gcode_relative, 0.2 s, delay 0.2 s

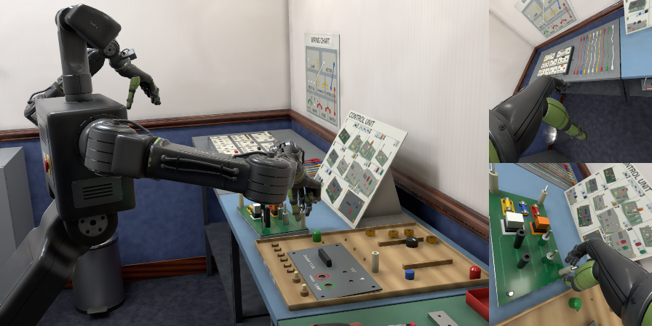R 560 -78 57, 4 -1 -100, 82 58 3, 24, tips 15 27 124, 23 67 125, 6 67 125, -10 41 62, -22 39 57. L 300 501 321, -1 0 -100, -94 -35 1, 96, tips 15 12 123, 21 -106 124, 4 -106 125, -13 -107 122, -28 -104 102. Base. Camera -176 -1339 579, 40 88 -25, 90 -42 -5

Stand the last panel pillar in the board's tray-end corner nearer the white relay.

T1 G91 G1 X0.6 Y-0.1 Z9.1
T1 M100 (ring) 0.0 -0.1 1.3
